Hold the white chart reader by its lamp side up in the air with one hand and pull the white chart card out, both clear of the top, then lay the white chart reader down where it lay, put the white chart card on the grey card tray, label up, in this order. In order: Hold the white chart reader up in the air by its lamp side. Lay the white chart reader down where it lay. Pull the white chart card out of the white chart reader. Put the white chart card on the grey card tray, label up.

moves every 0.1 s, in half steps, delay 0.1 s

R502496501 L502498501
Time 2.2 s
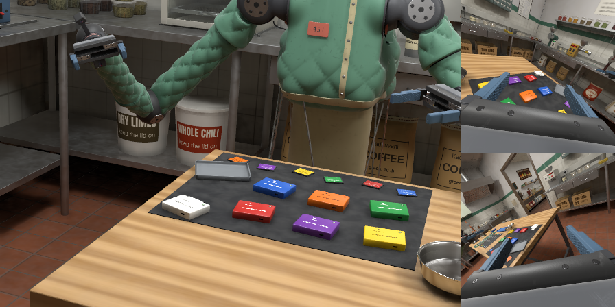C519 R424588673528507404407525475110e442656823 L599586593409507459458491590110e709656698

R505498498 L494498500501502498500
R512500491504502501495 L482500496499506496500
R521502482508502501500 L464504489497512490500
R532504471512502502490 L441510481496518482497
R541508455516504502500 L423512477495522477500
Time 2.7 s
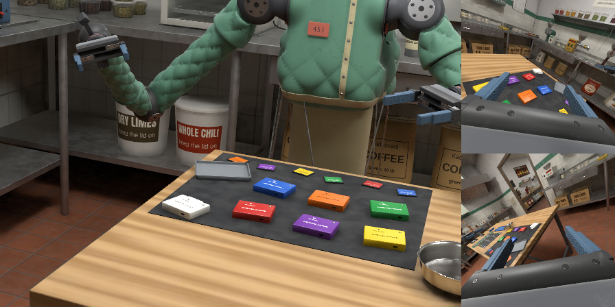C519 R427588669527511404406526477100e440654822 L592587591407512465464494593110e707654693

R551510446518506502495 L416512474496524475495
R556510443521506501500 L414514474496526475500e438456412
R555510445523506502495 L418512475496526475500e430456416
R555510445522506504500 L416512474494526475500e426452416
R558512444522506504495 L414512474495526473500e422446420
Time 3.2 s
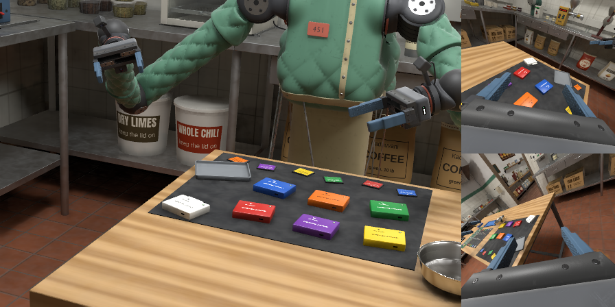C519 R441592654522530407405528487090e429645813 L568592584407533487487504599105e694643671

R556512443523506502500e479484408 L418512475497526473500e418444425
R558510444523506502495 L418510473496526475496
R558510444521506501500 L418512473494526475500
R555508445521506501495 L420512474494524475495
R557508446523506502500 L420510474494524475500
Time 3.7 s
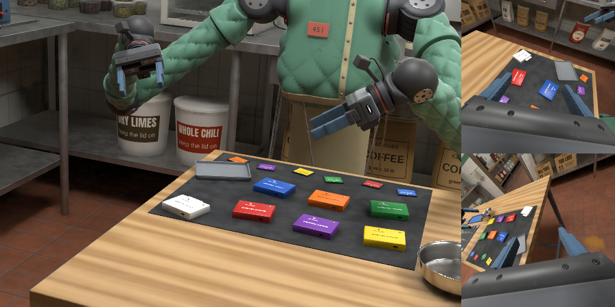C519 R455597638516548414404528498075e423640790 L545597576417555507514508599100e673627651

R558510444522506504495 L418510473494526475500
R558510444522506504500 L418510473494526475500
R557510446521506501495 L419512471495524473497e376420460
R557508446521506501500 L420512469494524475500
R558508444523506502495 L417516471494526475500
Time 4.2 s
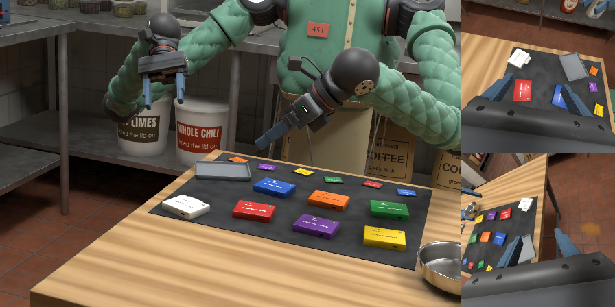C519 R471601622510566425404525510065e426638761 L521601567436573523540505592097e646608637

R555508445523506502500 L425528471495520479500
R557510446521506501495 L431538473495516483500
R559510447520504503500 L442550473496512488500
R555508447520504503496e553486404 L453556477496506492500
R551506452521506501500 L466556484
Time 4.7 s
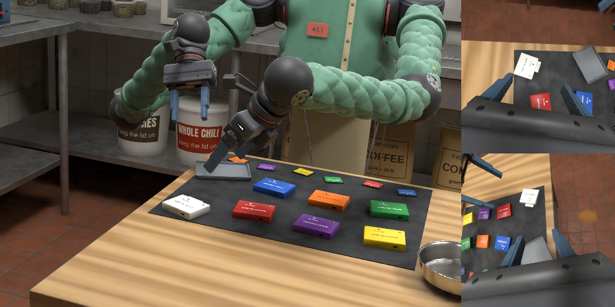C519 R485605606505580440404520519051e436634733 L502612559454583531555500583097e614587635

R549506458518506502500e536476428 L475552487498500499500
R534504470512504502500e512468453 L486538491
R521500482506502500500e502470471 L490522499
R512498491504500499500e499482485 L497510501
hold
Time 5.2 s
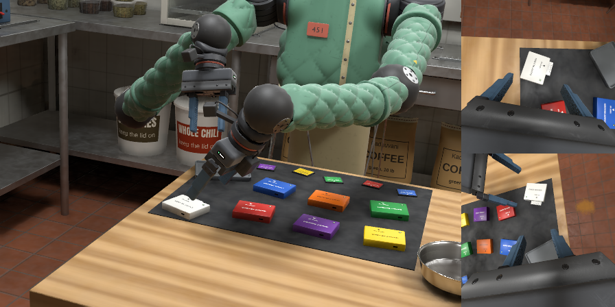C519 R494607597502587450405517526051e443627718 L496623555455584531556500583097e601584638

R504496501500500500500
hold
hold
L502496505
hold
R503494503
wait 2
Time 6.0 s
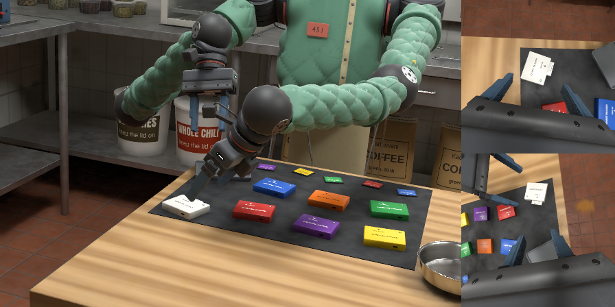C519 R495606597502587451405517526051e442626717 L496623555455584530556500583097e601584638

L504498506
L502504505
L500512506500500500497
L497524509500502500500
L495534509500502500497
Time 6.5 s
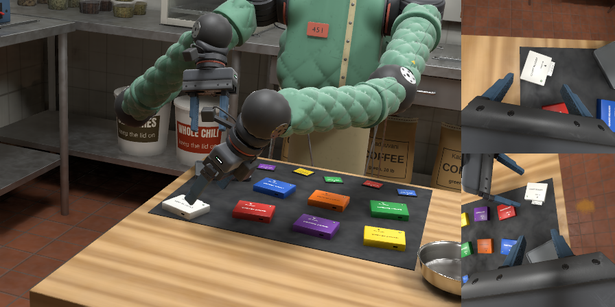C519 R495606597502587451405517526051e442626717 L495626556455584531556500583094e600584638

L497534508
L501526509
L504516508
L504508508
hold
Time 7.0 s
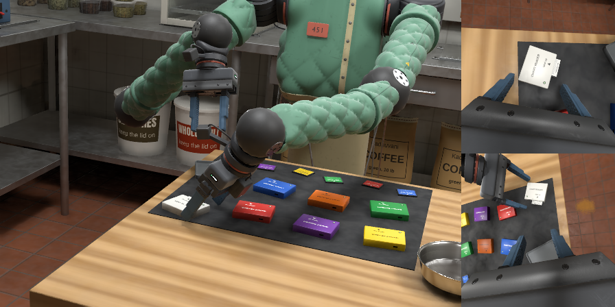C519 R495606597502587451405517526051e442626717 L494634556455584531556500583092e597586640

hold
L506496506498500499460
L506496506500500500460
L504494506499500502460
L504494508499500502460
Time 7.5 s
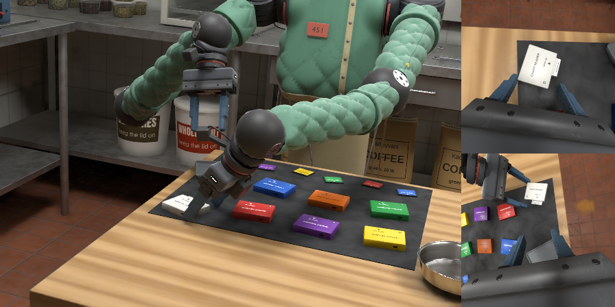C519 R495606597502587451405517526051e442626717 L494635556455584531557500583069e597587640

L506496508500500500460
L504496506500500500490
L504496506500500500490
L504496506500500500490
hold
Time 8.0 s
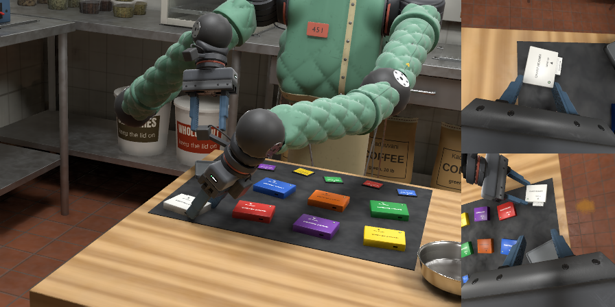C519 R495606597502587451405517526051e442626717 L494634556455584531557500582059e597587640

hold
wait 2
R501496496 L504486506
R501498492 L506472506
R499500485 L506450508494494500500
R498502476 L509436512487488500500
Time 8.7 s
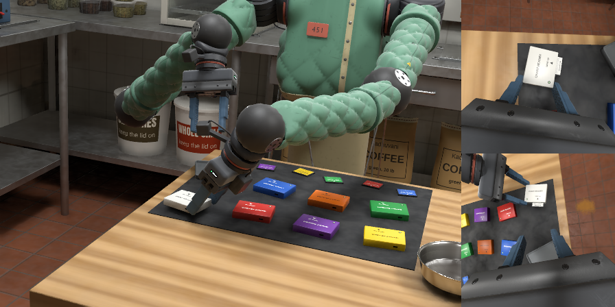C519 R494607595502587451405517526051e443625716 L494631556455584530556500583059e598586640

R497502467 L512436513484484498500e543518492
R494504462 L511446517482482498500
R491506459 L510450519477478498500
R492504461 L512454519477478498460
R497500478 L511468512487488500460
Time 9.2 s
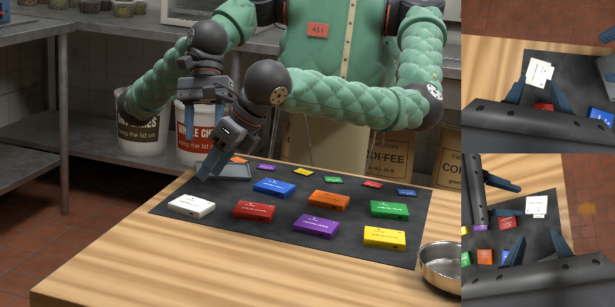C519 R492609585502587451405517526051e445623712 L496617560454589506541516590049e616593636

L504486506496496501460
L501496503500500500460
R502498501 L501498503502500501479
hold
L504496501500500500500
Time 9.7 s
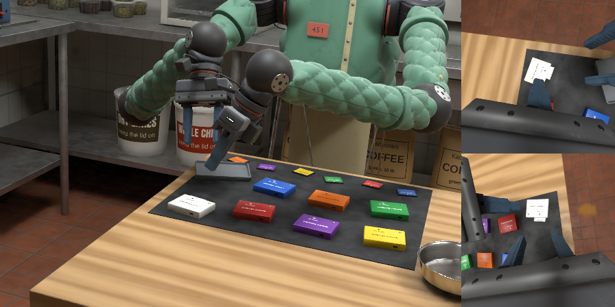C519 R492609583502587451405517526051e446623710 L497614561454589501537518591000e621594635

L503496503500500500540
L504500501502502501540
L503504497506504502540
L503510491510508501540
L505520485516512503540
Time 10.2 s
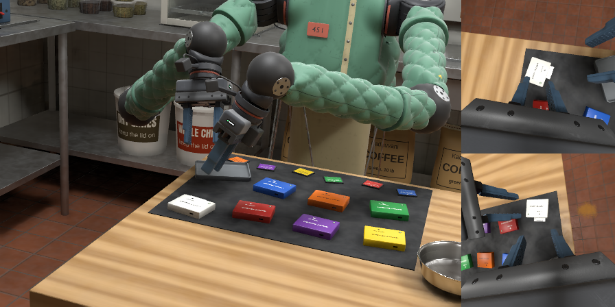C519 R492609583502587451405517526051e446623711 L497615560454589505539516590045e620594635

L509526482520514503533
L508528484522516504500
L507520487520514503500
L505512493512508502500
L505502498506504502500
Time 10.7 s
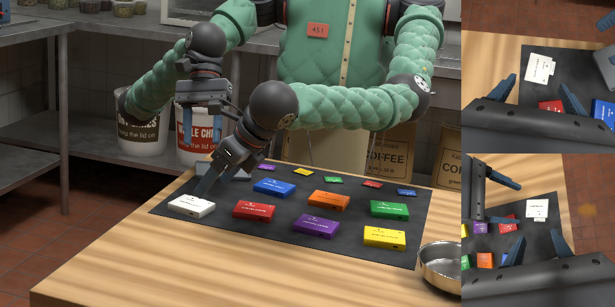C519 R492609583502587451405517526051e446623711 L498623555453584527551501586086e608588637

hold
R504496501
hold
L503496503498500499497
L501502504
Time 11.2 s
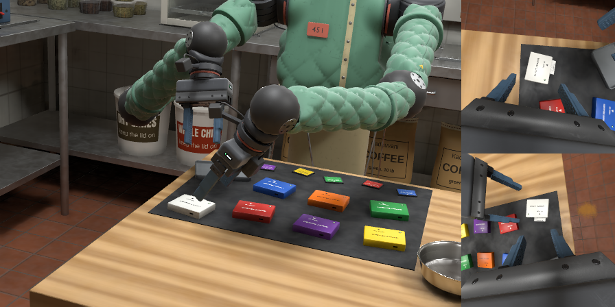C519 R492609583502587451405517526051e446623711 L498623555454584528552500586084e606587637

L500510506500500500492
L497522508
L495532507499500502497
L495536507
L498530506
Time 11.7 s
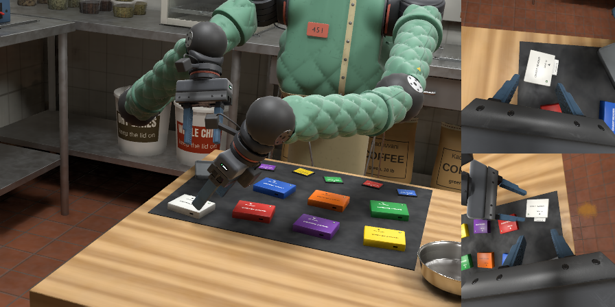C519 R492609583502587451405517526051e446623710 L497630556453584528552500586073e605589638

L500520506
L502510505
L503504503
hold
hold
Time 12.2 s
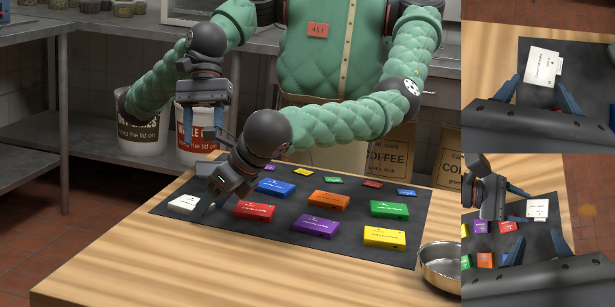C519 R492609583502587451405517526051e446623710 L496635556453584528552500586073e604591639

L505496504500500500460
L505496504500500500460
L502494505500500500460
L502494505498500499490
L503496503498500499490
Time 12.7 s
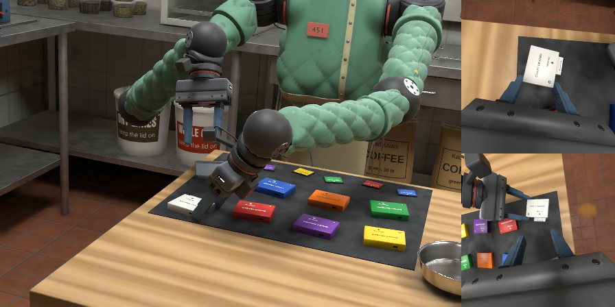C519 R492609583502587451405517526051e446623711 L496635556454584528552500585059e603591639

L505496504500500500490
hold
L503496503
hold
hold
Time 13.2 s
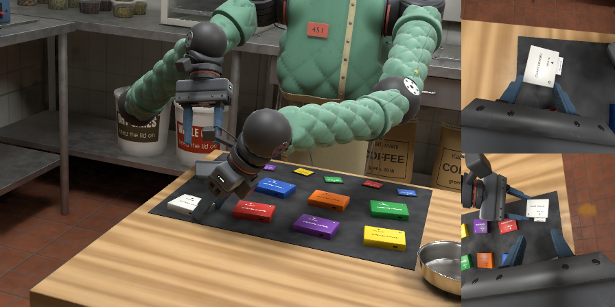C519 R492609583502587451405517526051e446623711 L496635556454584528552500585059e603591639

hold
L503486503
R502498501 L503474503
R501498498 L504456506496496501500
R501496496 L506442508491492501500
R501496496 L506440513485488499500
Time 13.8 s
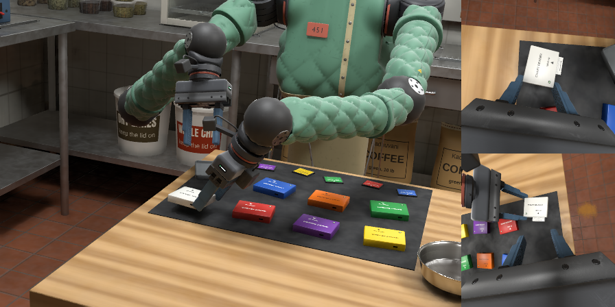C519 R492610583502587451405517526051e446623710 L496629556454585525550502587059e606590638

R500496494 L507442517480482497500e534512493
R500498494 L506446519478480496500
R500498494 L506448519478482496500
R499498496 L506452519480484497500
R501498498 L507460515482486498500
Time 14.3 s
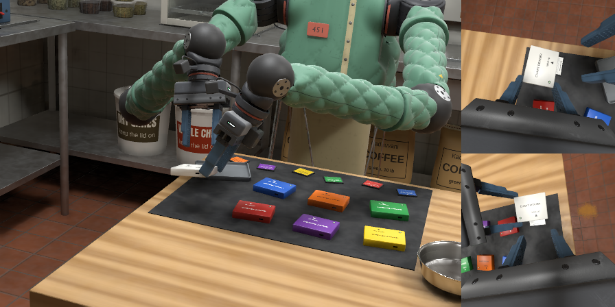C519 R491610581502587451405517526051e446622710 L497615561454589500536518592059e621593635

R501498498 L506470513487490500500
L504480508494494500500
L502490505496496501500
hold
R504496501 L504496501500500500500
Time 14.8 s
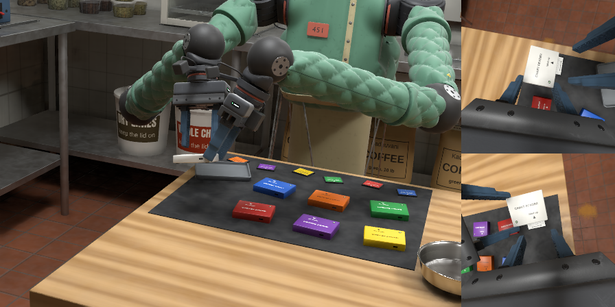C519 R491610580502587451405517526051e447622709 L498610563456589488529527592059e626593634

hold
hold
L501496503
L503494503
L502492505
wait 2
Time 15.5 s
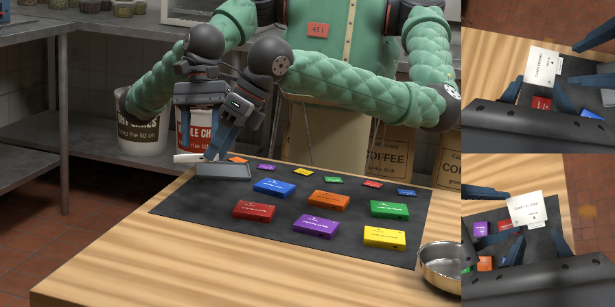C519 R491610580502587451405517526051e447622709 L498609563456589489529526592059e627593634

hold
R502500494
R500504487498500499500
R500510481
R498514480499500497497
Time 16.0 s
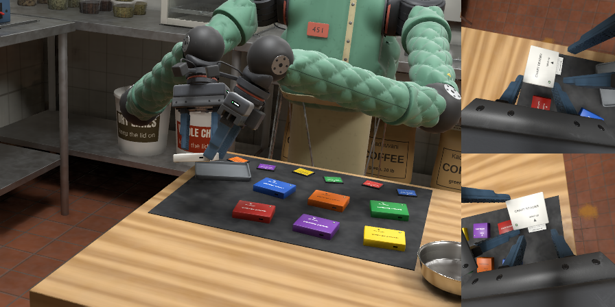C519 R491611578502587450405517525051e447622709 L498609563456589489529526592059e627593634

R501512485500500500497
R503506492500500500500
hold
hold
R501496503500500500460
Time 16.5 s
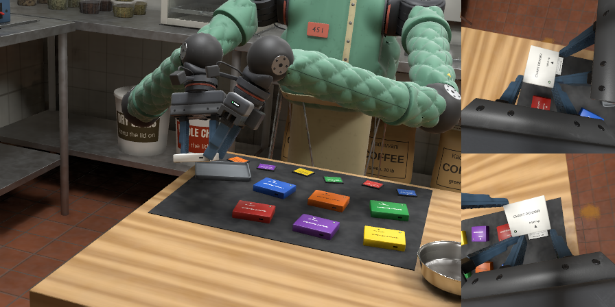C519 R491614575503587450405518525048e449622708 L498609563456589489529526592059e627593634

R501498503500500500460
R502498501499500502490
R502496501499500502490
R502496501500500500490
hold
hold
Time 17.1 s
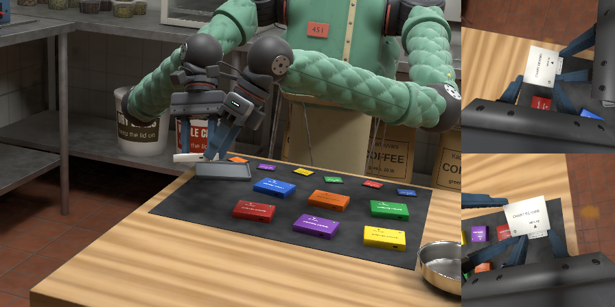C519 R491614575503587450405518525042e448622708 L498609563456589489529526592059e627593634

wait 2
R504498508
R506500513
R509502518
R510502525
R513504530
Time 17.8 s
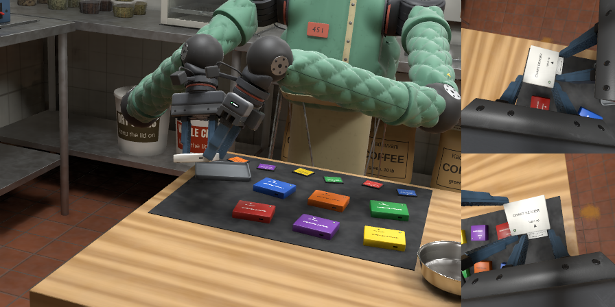C519 R491615577503586449405518526042e448623709 L498610564456590491532525592059e626593634

R514504533
R512504527
R508502520
R504498512
hold
